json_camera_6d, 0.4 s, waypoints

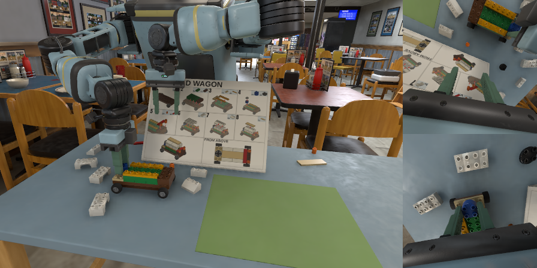R -223 91 673, -3 93 38, 13 -37 92, 30. L -107 -75 741, -3 93 37, -100 -2 -2, 49. Base. Camera 401, 2 -93 -37
{"right": {"position": [-0.223, 0.091, 0.673], "rotation": [-0.992, -0.073, 0.105, 0.125, -0.371, 0.920], "gripper": 0.030}, "left": {"position": [-0.107, -0.075, 0.741], "rotation": [0.014, 0.369, -0.929, -0.999, -0.024, -0.025], "gripper": 0.049}, "base": [0.000, 0.000, 0.000]}

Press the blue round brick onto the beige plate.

{"right": {"position": [-0.223, 0.093, 0.674], "rotation": [-0.991, -0.076, 0.113, 0.134, -0.370, 0.919], "gripper": 0.020}, "left": {"position": [-0.107, -0.076, 0.741], "rotation": [0.018, 0.364, -0.931, -0.999, -0.022, -0.028], "gripper": 0.049}, "base": [-0.001, 0.000, 0.000]}
